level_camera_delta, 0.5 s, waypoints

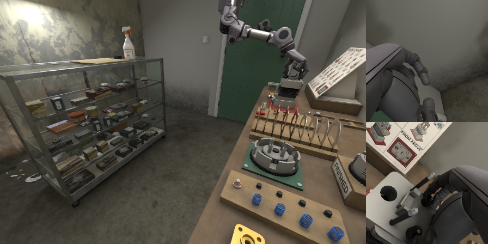R 616 160 878, -4 100 -8, 88 0 -48, 63, tips 16 7 125, 25 91 125, 5 78 125, -12 43 56, -28 40 51. L 895 23 1708, 0 100 0, -95 0 32, 10, tips 16 -29 108, 22 -64 110, 5 -44 74, -11 -40 66, -27 -38 59. Base. Camera 1143, 0 46 89, 100 -1 0

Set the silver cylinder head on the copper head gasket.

R499502500500500501513t500494499i501508500m500511500r500499503l500499502 L500500500500500500501t500501500i500501499m500500500r500500499l500500500 B500500500
